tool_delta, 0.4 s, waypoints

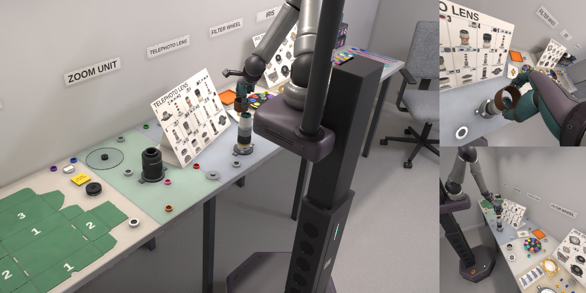R 117 805 1494, 0 100 0, -14 0 99, 53, tips 14 12 125, 24 80 126, 6 79 126, -10 43 56, -22 41 51. Base. Camera 1056, 2 57 82, 100 -3 0

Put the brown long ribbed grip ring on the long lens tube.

R476508517500499504485t501515499i500493499m500492499r500500500l500500500
